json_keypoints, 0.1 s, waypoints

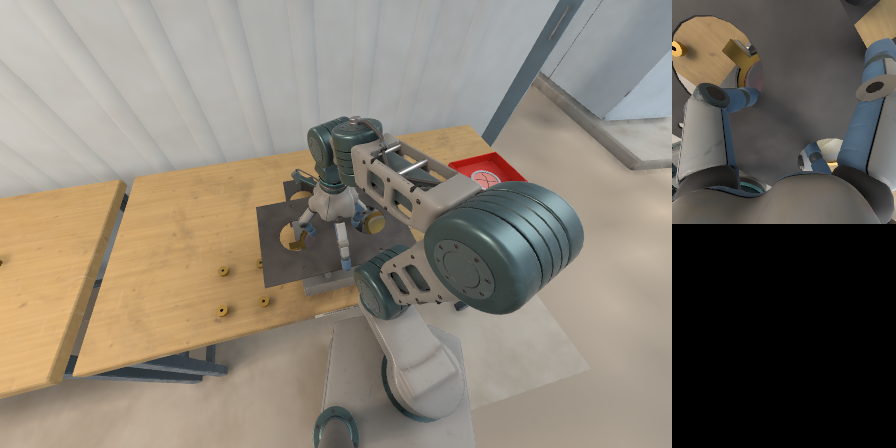R 357 224 165, 0 1 -100, 39 -92 -1, 89, tips 0 -54 157, 119 0 142, 0 54 157, -118 0 143. Base. Head 7 55. Camera 11 173 685, 56 7 -82, 13 -99 0
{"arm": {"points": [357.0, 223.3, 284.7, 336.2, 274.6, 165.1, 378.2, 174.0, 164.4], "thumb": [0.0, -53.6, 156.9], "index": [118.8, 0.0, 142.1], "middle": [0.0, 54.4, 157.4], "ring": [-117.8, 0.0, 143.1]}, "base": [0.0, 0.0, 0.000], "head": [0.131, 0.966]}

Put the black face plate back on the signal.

{"arm": {"points": [382.6, 176.8, 277.9, 363.7, 219.9, 157.9, 402.5, 134.0, 157.9], "thumb": [0.0, -28.2, 151.0], "index": [112.1, 0.0, 147.0], "middle": [0.0, 15.4, 145.4], "ring": [-112.5, 0.0, 147.1]}, "base": [0.3, 0.0, 0.000], "head": [0.129, 0.965]}
